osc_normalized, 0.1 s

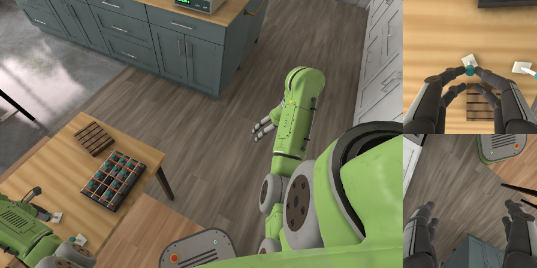R 384 -413 973, 0 0 -100, 19 98 0, 126, tips 18 -74 147, 18 74 147, -18 74 147, -18 -74 147. L 401 494 819, 0 0 -100, -75 -66 0, 15, tips 18 15 147, 18 -16 147, -18 -14 147, -18 15 146. Base. Camera 98 -22 1594, 51 -17 -84, -32 -95 0

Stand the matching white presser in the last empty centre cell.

[0.000, 0.000, 0.000, 0.000, 0.000, 0.000, -1.00, 0.000, 0.000, 0.000, 0.000, 0.000, 0.000, 0.000, 0.000, 0.000, 0.000, 0.000, 0.000, 0.000, 0.000, 0.000, 0.000, 0.000, 0.000, 0.99, 0.000, -0.035, -0.011, 0.000, 0.052, -0.023, 0.000, 0.029, -0.018, 0.000, -0.026, -0.019, 0.000, 0.000, 0.000]
